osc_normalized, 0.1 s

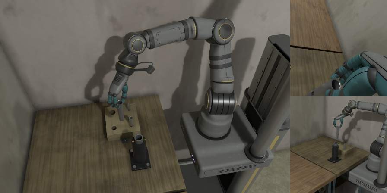R 444 1 1077, 0 0 -100, 76 65 0, 16, tips 13 23 105, 18 52 106, 3 51 105. Camera 448 609 1724, -11 -69 -71, -99 17 -1

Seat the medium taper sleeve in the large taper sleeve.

[-0.054, 0.087, 0.024, 0.000, 0.003, 0.092, 0.97, 0.000, 0.000, 0.000, 0.000, 0.000, 0.000, 0.000, 0.000, 0.000]
